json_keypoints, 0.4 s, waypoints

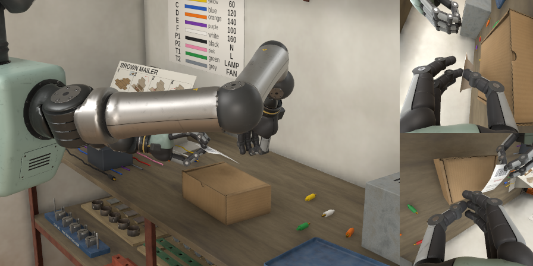R 556 -354 1050, 24 47 -85, 27 81 52, 0, tips 0 -7 144, 23 2 146, 0 7 147, -23 3 146. L 557 -190 1010, 48 -87 -10, -19 1 -98, 0, tips 0 2 140, 23 -28 147, 0 -12 143, -23 -28 146. Base. Camera -782 -1252 1591, 75 60 -30, 62 -78 -1
{"right": {"points": [527.4, -411.0, 1151.5, 553.6, -362.5, 1044.4, 559.0, -346.3, 1054.9], "thumb": [0.0, -7.1, 143.9], "index": [23.0, 2.0, 145.7], "middle": [0.0, 7.5, 147.3], "ring": [-23.0, 2.6, 145.7]}, "left": {"points": [499.1, -86.2, 1022.6, 555.4, -190.3, 1000.6, 559.1, -190.6, 1020.3], "thumb": [0.0, 1.5, 140.0], "index": [23.0, -28.0, 146.8], "middle": [0.0, -12.0, 142.7], "ring": [-23.0, -28.4, 146.3]}, "base": [0.0, 0.0, 0.000]}

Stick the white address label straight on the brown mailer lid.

{"right": {"points": [527.4, -410.7, 1151.6, 553.6, -362.4, 1044.4, 559.0, -346.0, 1055.1], "thumb": [0.0, -5.5, 143.2], "index": [23.0, 2.3, 145.8], "middle": [0.0, 4.5, 145.9]}, "left": {"points": [486.9, -147.0, 1015.9, 543.0, -251.2, 994.1, 546.7, -251.4, 1013.7], "thumb": [0.0, -3.5, 137.3], "index": [23.0, -27.9, 146.8], "middle": [0.0, -4.5, 139.5], "ring": [-23.0, -28.2, 146.3]}, "base": [-0.1, 0.1, 0.000]}
